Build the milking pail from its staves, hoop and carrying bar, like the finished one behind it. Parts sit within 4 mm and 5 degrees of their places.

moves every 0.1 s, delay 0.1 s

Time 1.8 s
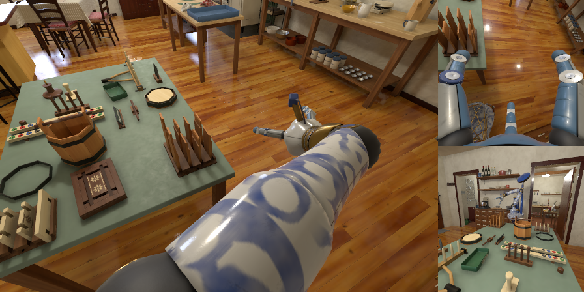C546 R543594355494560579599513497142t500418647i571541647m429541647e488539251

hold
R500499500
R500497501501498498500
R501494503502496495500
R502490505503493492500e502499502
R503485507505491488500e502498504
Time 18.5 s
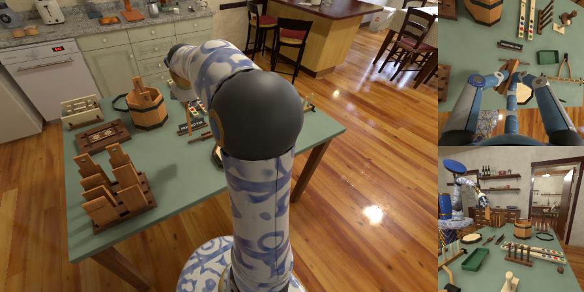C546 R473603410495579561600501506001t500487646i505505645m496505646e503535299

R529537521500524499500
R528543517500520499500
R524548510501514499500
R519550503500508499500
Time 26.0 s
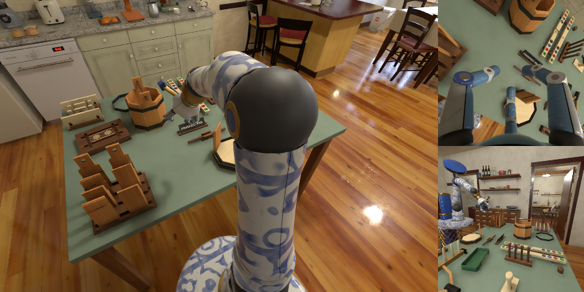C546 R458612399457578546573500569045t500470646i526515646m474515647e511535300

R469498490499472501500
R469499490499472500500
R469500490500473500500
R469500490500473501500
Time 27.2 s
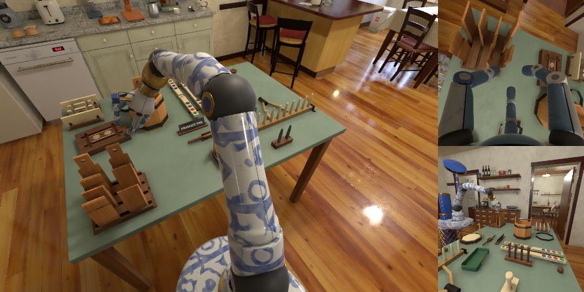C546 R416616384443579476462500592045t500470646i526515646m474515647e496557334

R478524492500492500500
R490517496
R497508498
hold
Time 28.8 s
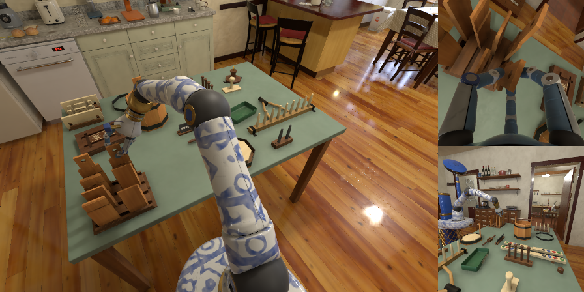C546 R405637379446579471452500588025t500480646i518511646m482510647e490565339

R500501500t500504500i496497500m504497500
Rt500504500i496497500m504497500
Rt500504500i496497500m505497500
Rt500504500i496498500m505498500
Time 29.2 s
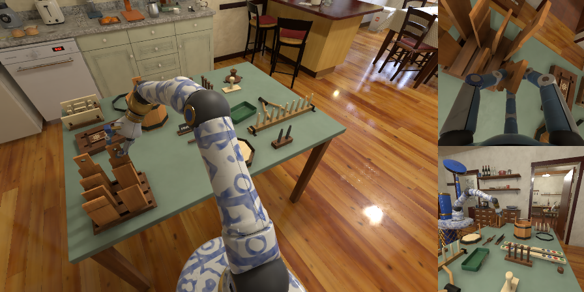C546 R405638379446579471452500588015t500485647i514508647m487507647e490565339

Rt500499500i496498500m505497500
Rt500499500i495497500m500500499
hold
Ri495497500
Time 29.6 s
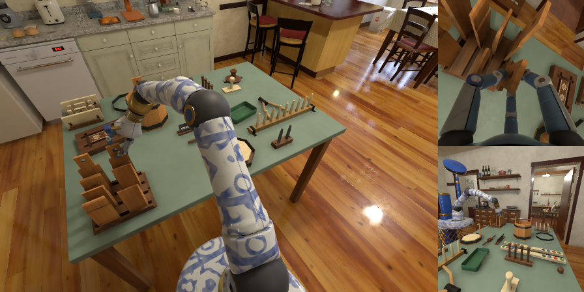C546 R405638379446579471452500588011t500484647i509506647m489507646e490565339

Ri497498499
Rt500512495i486491491m513492493
Rt500523487i475484479m526484481
Rt500530480i469480469m532481472
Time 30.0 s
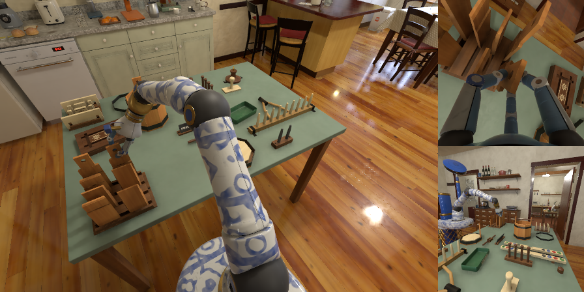C546 R405638379446579471452500588003t500486646i504505645m493505644e490565339

Ri471480471
Ri470480469m529482473
hold
hold
R500490500
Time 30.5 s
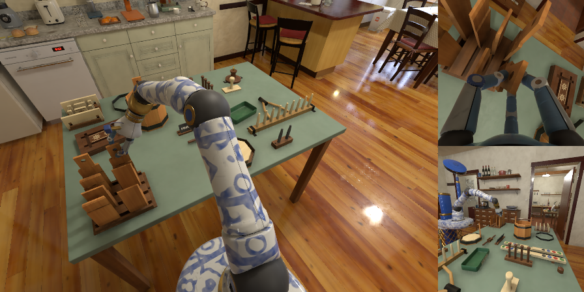C546 R405638379446579471452500588002t500487646i504505645m494505644e490565339

R500480500
R500470499500501500500
R500462500500502500500
R501454500500505500500
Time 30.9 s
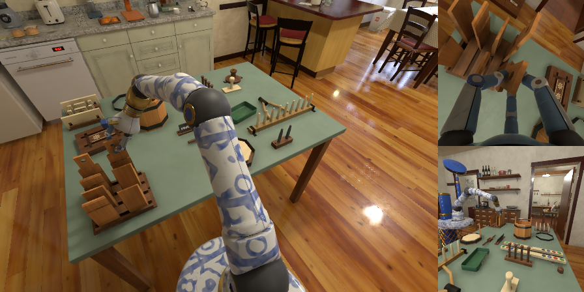C546 R405628379446579471453500588002t500487646i504505645m494505644e491562336

R504448500500509500500
R514449502499515500500
R525453505499519500500
R536461507500522500500
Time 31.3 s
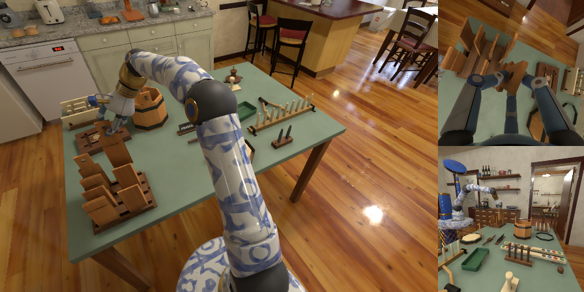C546 R409607380442579481469500595002t500487646i504505645m494505644e496551327

R544469509500524500500
R549477510500524500500
R551483511500524500500
R552489511500524500500
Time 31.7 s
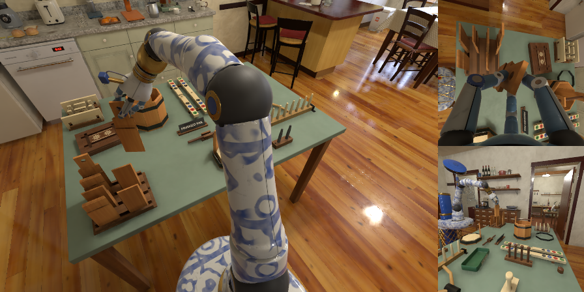C546 R428595385438578502503500600002t500487646i504505645m494505644e507539310

R553492511500524499500
R553496512500524499500
R552500512500525500500
R552503512500525500500
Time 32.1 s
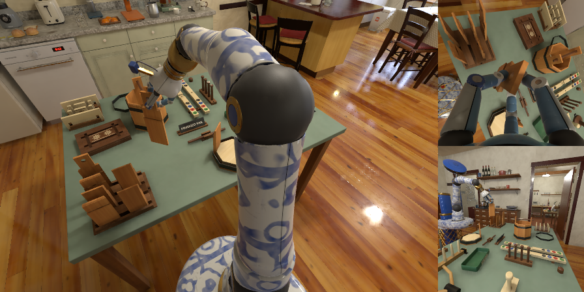C546 R451592390442578524539500592002t500487646i504505645m494505644e512534297

R552505512499524499500
R552509511499524499500
R551514511500524499500
R547519510500523499500
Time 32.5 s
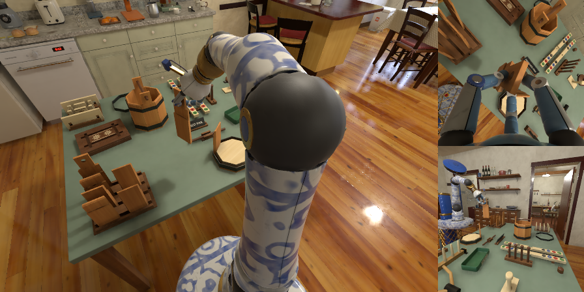C546 R473595395454578542569501572002t500487646i504505645m494505644e514532289

R542525510500522499500
R530532508500518499500
R518537504500513499500
R510545503500508499500
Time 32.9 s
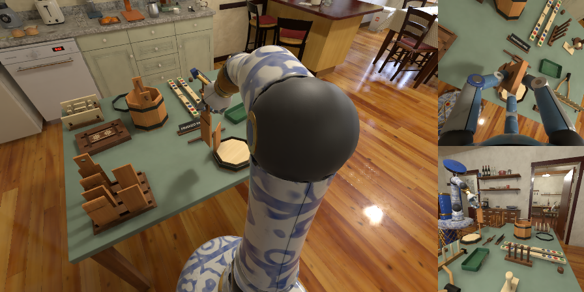C546 R489607400468578554587501550002t500487646i504505645m494505644e515532290

R507549503500505500500
R505543502
R503532501
R502517500
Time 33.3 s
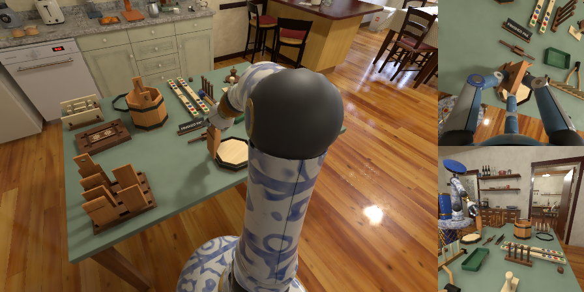C546 R492626401472578555590501544002t500487646i504505645m494505644e516534298

R501505500
hold
hold
hold
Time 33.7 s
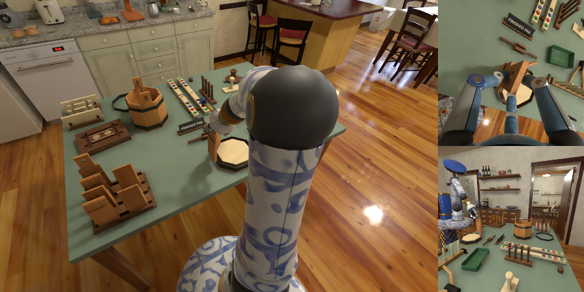C546 R493628401472578555590501544002t500487646i504505645m494505644e516534299

R502500501500500499500
R504500502
R505500502501500499500
R506500501501500499500
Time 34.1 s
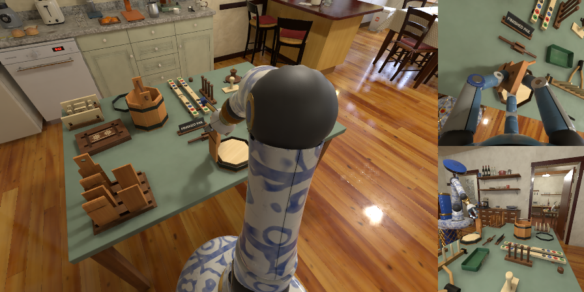C546 R494629402473578556590500544002t500487646i504505645m494505644e516534299

R506500501
R505500502500500499500
R505500503
R505500503
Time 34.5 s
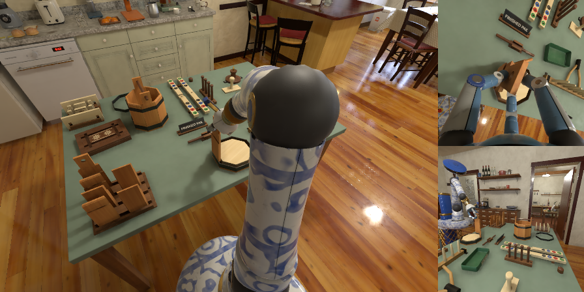C546 R497629402474579556590498544002t500487646i504505645m494505644e516534300

R505500502
R503501501
R501503500
R500505500
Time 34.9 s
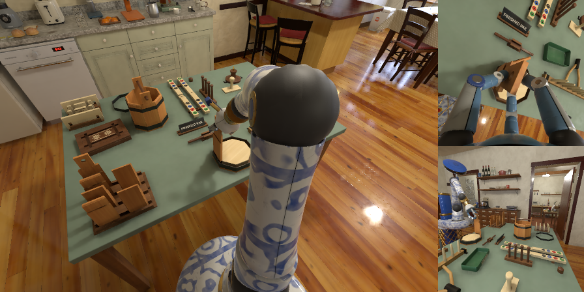C546 R498630403474579556590498544002t500487646i504505645m494505644e517535301

R500505500
R500505500
R500505500
R500506500
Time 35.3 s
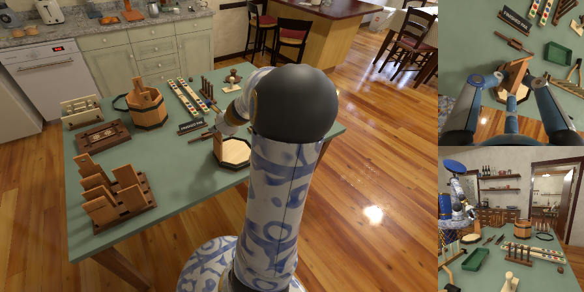C546 R498632403474578556590498544002t500487646i504505645m494505644e517535302

R500506499
R500505499
R500505500
R500505500
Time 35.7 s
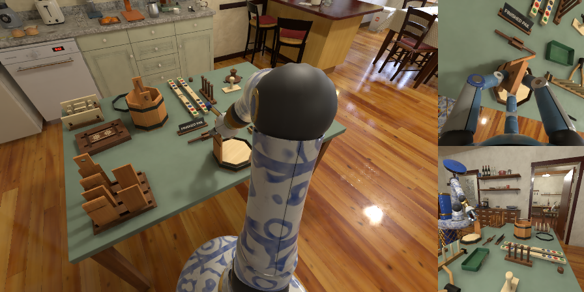C546 R498635403474579556590498544002t500487646i504505645m494505644e518536304

R500505500
R500505500
R500505500
hold
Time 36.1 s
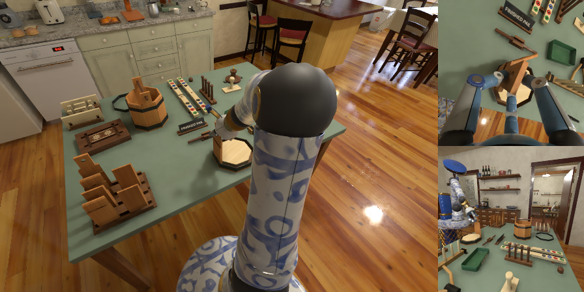C546 R498637403474579556590498544002t500487646i504505645m494505644e519536305

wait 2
Rt500525484i472482473m526483476
Rt500512494i486491490m513492491
Rt500499500i500500501m500500501
Ri501500500m499500500
Rt500499500i501501500m499501500
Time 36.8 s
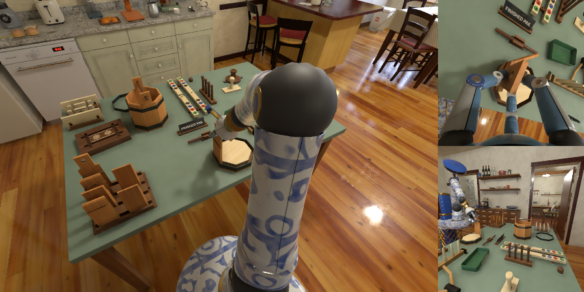C546 R498637403474578556590498544006t500484646i506506646m492506645e519536305

R500500501t500499499i501501499m499501499
Rt500497499i503501499m498501499
Rt500490500i513506500m490505501
Rt500489501i513506501m489505502
Rt500494501i511505501m490504502
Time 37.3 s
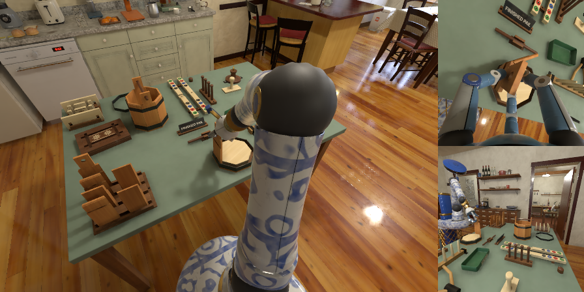C546 R498637403474579556590498544019t500478646i513509645m487509645e519536305

Rt500500501i506502501m494502501
Rt500502500
R500497499t500498500i504502500m496502500
R501487497t500494500i506503500m494504501
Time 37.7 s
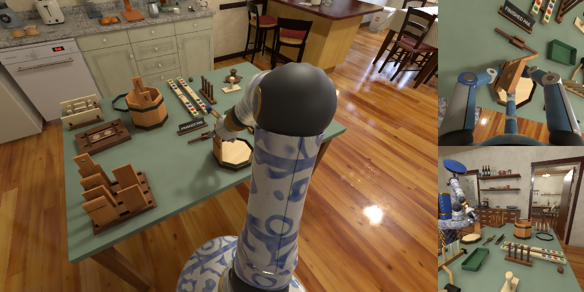C546 R498637403474579556590498544032t500475647i521512647m479512646e519536305

R502474495
R501464494500499500500t500497500m496502500
R499459492500497500500
R487462488500494500500
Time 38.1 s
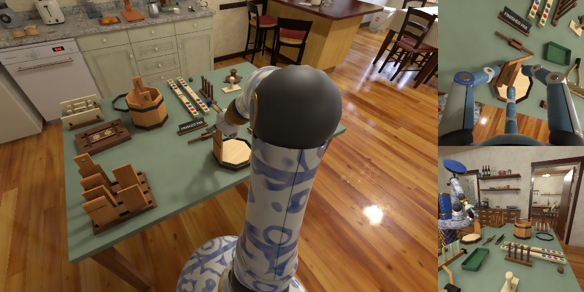C546 R498625401473578556589498545044t500470647i526515647m474515647e516533295

R473467485500490500500
R462476483500485500500
R455483481499480501500
R451488480499477501500
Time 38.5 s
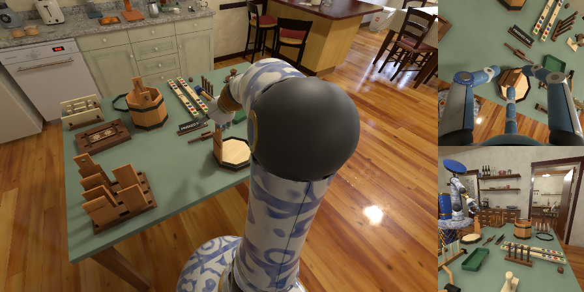C546 R488613395466578552582498557045t500470647i526515647m473515646e515532288

R450492480500475501500
R449496481500475501500
R449498481499475501500
R448500481499475501500
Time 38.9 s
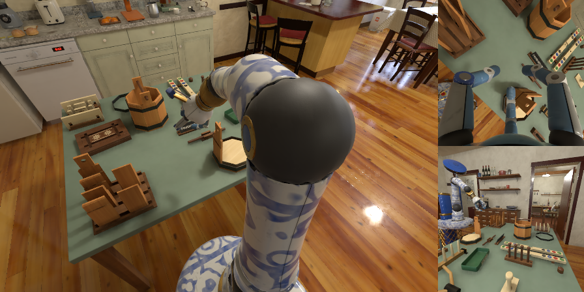C546 R464609385449579534554498584045t500470647i526515647m473515646e513532290

R448501481499475501500
R449503482500475501500e495506526
R449505482500475501500
R449506482499475501500
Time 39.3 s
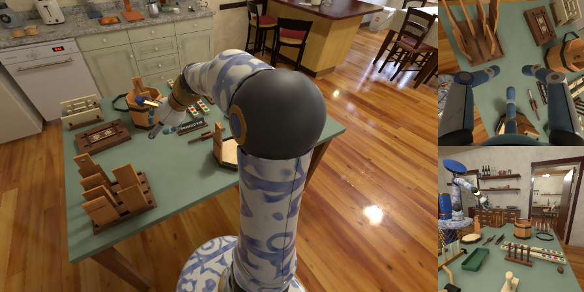C546 R441610376440579513520499598045t500470647i526515647m473515646e510535300

R448508482499475501500
R448510483500475501500
R449512483500476501500
R449514482500477500500
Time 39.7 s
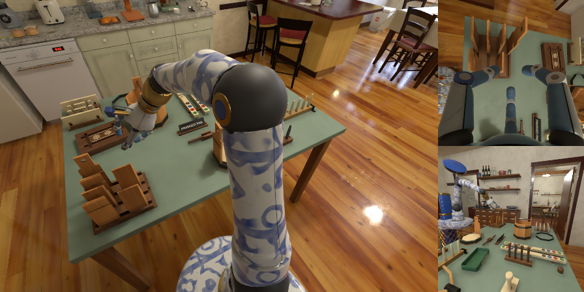C546 R419614368439579490483500599045t500470647i526515647m473515646e503542315

R451517482500479500500
R453523483499483501500
R457527484499488501500
R470529488500493501500
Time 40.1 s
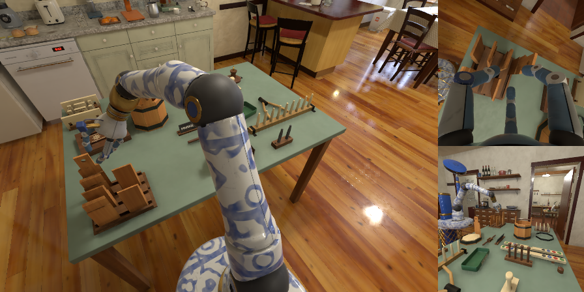C546 R398623360445579472456501590045t500470647i526515647m473515646e489553327

R483526493
R494515497
R498505500
R500500500
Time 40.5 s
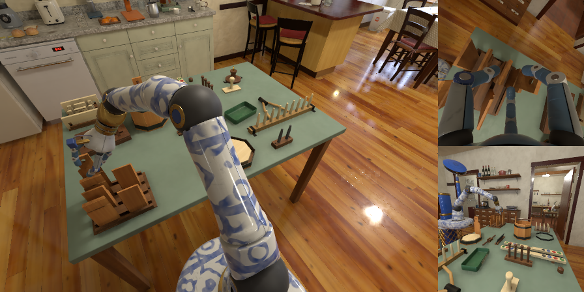C546 R391632357446578470452501588045t500470647i526515647m473515646e486557329

hold
R501501500t500503500i498499500m502499500
R500505499t500505500i496498500m504498500
R499511499500500499500t500505500
R498517499t500505500i496498500m504498500
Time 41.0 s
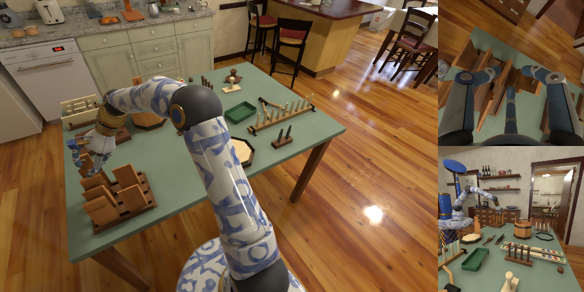C546 R391633357446578470452501588039t500473647i524514647m476514646e485558329

R497520498t500505500i496497500m504498500
R497520498t500505500i496497500m504498500
R497519498t500505500i496497500m504498500
R498514498t500505500i496498500m504498500
